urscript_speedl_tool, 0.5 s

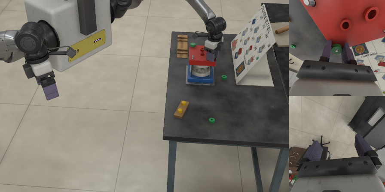R -302 778 1052, 14 99 -4, 45 -10 -89, 94. L 339 1125 1774, 0 100 0, 62 0 78, 31. Base. Camera 2088, 0 61 79, 100 0 0

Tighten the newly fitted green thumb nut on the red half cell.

speedl(in_tool([0.000, 0.000, 0.000, 0.00, 0.00, 0.00]), a=5) # right
rq_move(0) # right
speedl(in_tool([0.000, 0.000, 0.000, 0.00, 0.00, -0.32]), a=5) # left
rq_move(165) # left
set_base([0.000, 0.000, 0.000])
